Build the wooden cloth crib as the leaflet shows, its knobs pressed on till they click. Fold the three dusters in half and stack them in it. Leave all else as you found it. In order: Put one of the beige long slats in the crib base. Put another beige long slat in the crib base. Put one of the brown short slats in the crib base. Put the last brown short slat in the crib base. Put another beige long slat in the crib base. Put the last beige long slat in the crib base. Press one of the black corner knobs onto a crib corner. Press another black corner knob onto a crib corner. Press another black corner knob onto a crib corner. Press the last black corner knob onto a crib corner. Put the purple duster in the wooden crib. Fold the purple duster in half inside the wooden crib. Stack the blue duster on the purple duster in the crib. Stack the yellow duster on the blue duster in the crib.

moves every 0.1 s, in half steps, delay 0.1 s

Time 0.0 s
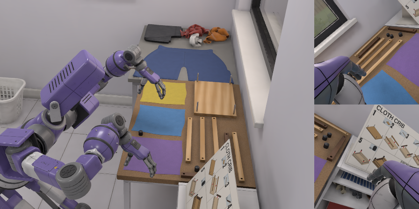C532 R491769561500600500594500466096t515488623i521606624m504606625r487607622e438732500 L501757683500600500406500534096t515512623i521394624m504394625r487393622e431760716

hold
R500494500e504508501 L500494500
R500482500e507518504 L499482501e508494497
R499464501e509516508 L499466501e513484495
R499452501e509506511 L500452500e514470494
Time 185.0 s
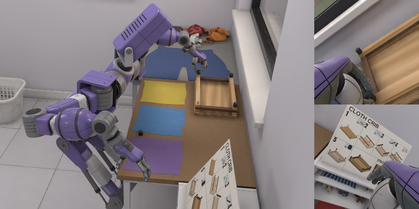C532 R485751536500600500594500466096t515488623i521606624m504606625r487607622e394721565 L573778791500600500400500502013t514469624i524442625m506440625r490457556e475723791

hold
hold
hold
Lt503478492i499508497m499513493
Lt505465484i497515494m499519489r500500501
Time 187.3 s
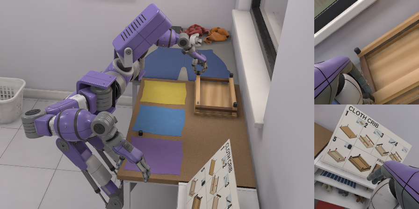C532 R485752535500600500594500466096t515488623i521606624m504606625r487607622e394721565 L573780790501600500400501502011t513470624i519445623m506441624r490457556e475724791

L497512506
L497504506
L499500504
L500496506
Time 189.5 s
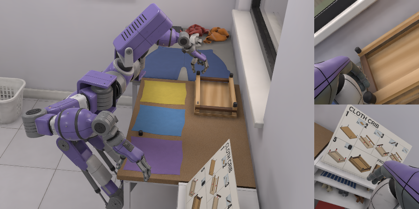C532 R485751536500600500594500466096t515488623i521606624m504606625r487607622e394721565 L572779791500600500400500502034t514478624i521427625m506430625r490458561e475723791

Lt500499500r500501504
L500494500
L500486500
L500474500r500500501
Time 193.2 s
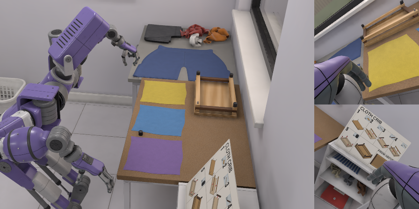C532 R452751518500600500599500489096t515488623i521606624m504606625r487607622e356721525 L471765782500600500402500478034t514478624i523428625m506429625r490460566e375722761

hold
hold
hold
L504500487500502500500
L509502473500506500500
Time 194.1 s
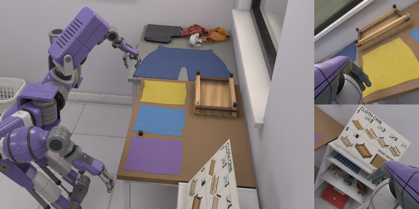C532 R452751518500600500599500489096t515488623i521606624m504606625r487607622e356721525 L474766774500600500401500484034t514478624i523428625m506429625r490460566e377721761

L536506404500520500500e536506512
L536506404499520499500e538504512
L535508406499520499500e541500512
L535508406500520500500e548502513
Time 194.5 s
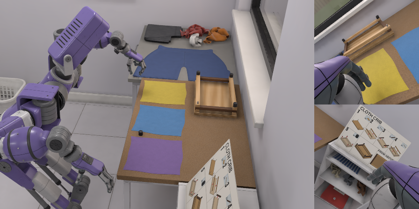C532 R452751518500600500599500489096t515488623i521606624m504606625r487607622e356720525 L481767756500600500400500497034t514478624i523428625m506429625r490460566e383722764

L535506406500520500500e561504511
L538506403499520501500
L536506404499520501500
L535506409499518499500
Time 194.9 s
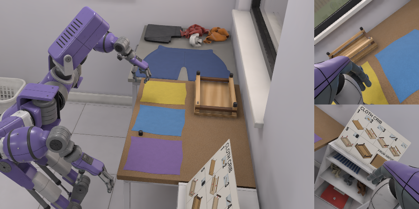C532 R452751518500600500599500489096t515488623i521606624m504606625r487607622e356721525 L488768736499600500401499511034t514478624i523428625m506429625r490460566e395722766

L532508406499520499500
L528508405499520499500
L521510403500520500500
L514512402500518500500
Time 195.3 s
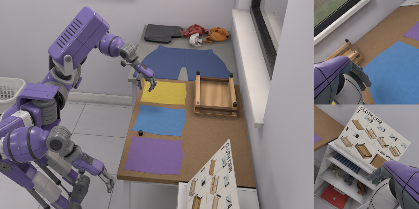C532 R452751518500600500599500489096t515488623i521606624m504606625r487607622e356721525 L495770717500600500403500525034t514478624i523428625m506429625r490460566e410723767

L507516404500516500500
L498516404499514499500
L490520404499514499500
L484520404500514500500
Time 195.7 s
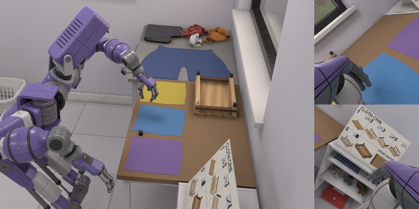C532 R452751518500600500599500489096t515488623i521606624m504606625r487607622e356721525 L496773697500600500407500536034t514478624i523428625m506429625r490460566e425725764

L482522403500514500500e577510469
L482522403500512500500
L481522404500512500500
L481526410500512500500
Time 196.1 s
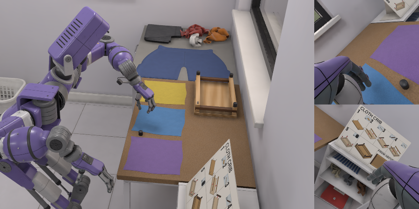C532 R452751518500600500599500489096t515488623i521606624m504606625r487607622e356721525 L493777677500600500411500545034t514478624i523428625m506429625r490460566e441728758

L484536430500510500500
L489542454500508500500
L492540473
L494534483
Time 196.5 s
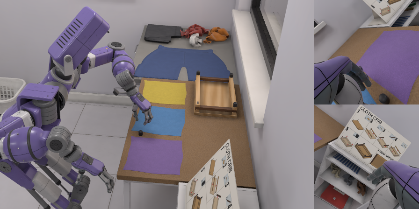C532 R452751518500600500599500489096t515488623i521606624m504606625r487607622e356721525 L490784662500600501414499551034t514478624i523428625m506429625r490460566e453733749

L496520490
L498508496
hold
hold
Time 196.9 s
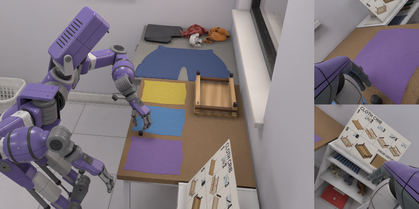C532 R452751518500600500599500489096t515488623i521606624m504606625r487607622e356721525 L489788660500600500414500552034t514478624i523428625m506429625r490460566e455736747

L500504500
L501510499499502499500e499498501
L501518499
L503524500
L500528500499500501500
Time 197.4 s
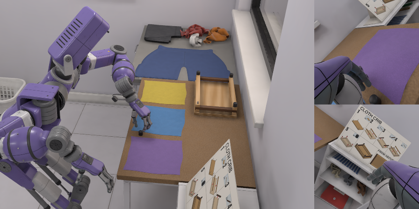C532 R452751518500600500599500489096t515488623i521606624m504606625r487607622e356720525 L489790660501600500415501552034t514478624i523428625m506429625r490460566e455736747

L500526500
L500522500
L500514500
L500508500
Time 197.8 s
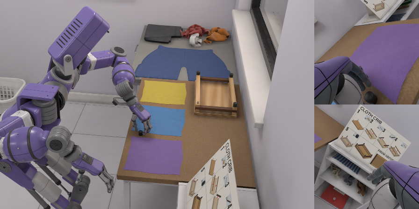C532 R452751518500600500599500489096t515488623i521606624m504606625r487607622e356720525 L489795660500600499415500552034t514478624i523428625m506429625r490460566e455739747

hold
hold
Lt501498500i500503500m500502500
Lt501496500i500505500m500504500
Li500505500
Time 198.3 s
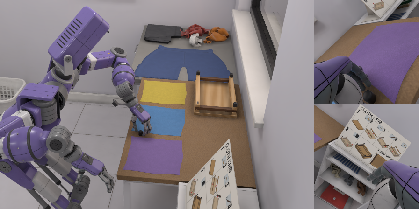C532 R452751518500600500599500489096t515488623i521606624m504606625r487607622e356720525 L489796660500600499415500552034t515478624i523429625m506429625r490460566e454739747

Lt500496500i500505500m500504500
Lt500497500i500505500m500504500
Lt500497500i500505500m500504500
Lt500497500i500506500m500504500
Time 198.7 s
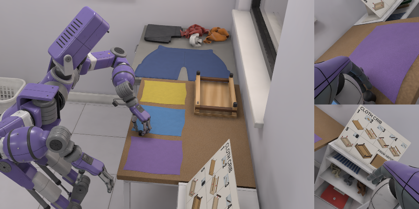C532 R452751518500600500599500489096t515488623i521606624m504606625r487607622e356720525 L489796660500600499415500552023t515473624i523435626m506434625r490460566e454739747

Lt500496500i500506500m500504500
Lt500496500i500506499m500504500
Lt500501500i500501499m500504500
Lt500499500i500502500m501500500
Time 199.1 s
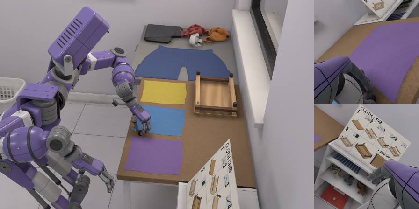C532 R452751518500600500599500489096t515488623i521606624m504606625r487607622e356720525 L489796660500600499415500552016t515471624i524441626m506438625r490460566e454739747

Lt501492498i499504499m500502499r500500499
Lt501484496i499508498m500504498r500500497
Lt501485496
Lm500506497r500500497
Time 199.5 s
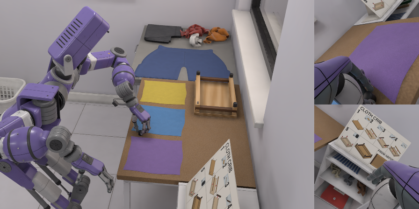C532 R452751518500600500599500489096t515488623i521606624m504606625r487607622e356720525 L489796660500600499415500552014t515470624i524442626m506439625r490459565e454739747

Li498508497m499507497r500500497
Lt501486496
Lr500500497
hold
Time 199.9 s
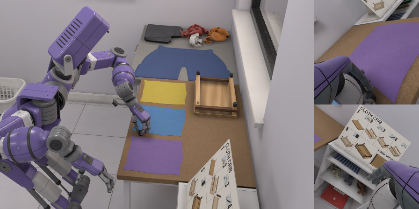C532 R452751518500600500599500489096t515488623i521606624m504606625r487607622e356720525 L489796660500600499415500552013t515469624i523443625m506440625r490459561e454739747

Lr500499497
Lr500499497
Lt502485495
Lt502484495r500499498
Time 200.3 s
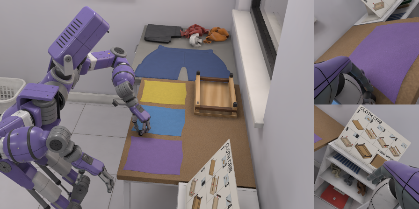C532 R452751518500600500599500489096t515488623i521606624m504606625r487607622e356720525 L489796660500600499415500552013t515469624i523443625m505440625r490459557e454739747

L500498500i499508497
L501488501500498500500i499509497m500507497r500499499
L507474504
L514460508501496499500
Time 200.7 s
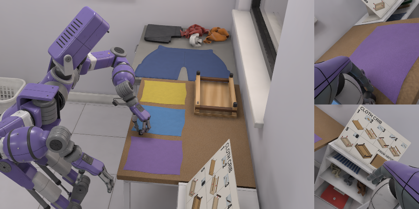C532 R452751518500600500599500489096t515488623i521606624m504606625r487607622e356720525 L490795660500600499414500552012t515469624i524443625m506440625r490457556e454739747

L522452515503494500500
L540452527501490501500
L559456540500486500500
L570460548500482500500e490472513
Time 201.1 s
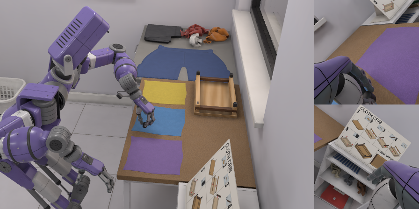C532 R452751518500600500599500489096t515488623i521606624m504606625r487607622e356720525 L496786664500600500412500547012t515469624i524443625m506440625r490457556e454735748

L575460552500480500500e493472510
L576462554500482500500
L575464552501482499500t502483495m500508497
L577464552501482499500
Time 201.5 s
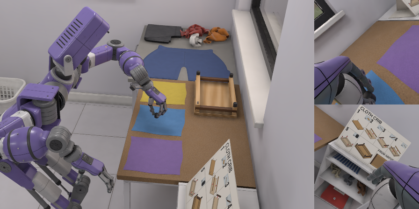C532 R452751518500600500599500489096t515488623i521606624m504606625r487607622e356721525 L511778674500600500406500535012t515469624i524443625m506440625r490457556e453730750

L576470551500482500500t502482494i498509497
L577474552500480500500
L576482551501482499500
L579488551500482497500
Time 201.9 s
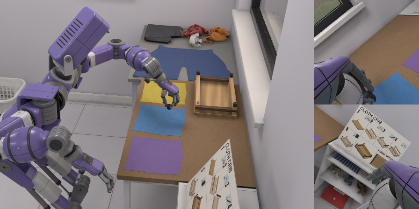C532 R452751518500600500599500489096t515488623i521606624m504606625r487607622e356721525 L527772685499600500403499523012t515468624i524443626m506439625r490457556e454728749

L582494551500482497500e519494483
L585496553500480500500e525494477
L583496552501482499500e529494473
L582500551501482499500
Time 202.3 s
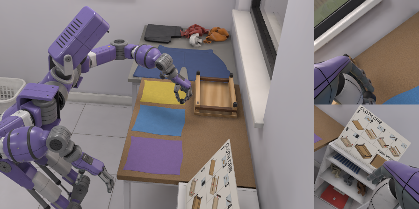C532 R452751518500600500599500489096t515488623i521606624m504606625r487607622e356720525 L543770696499600500400499510012t515468624i524443626m506439625r490457556e459727745

L580502549501482499500
L567510542501486499500
L556518534501490499500
L540520525
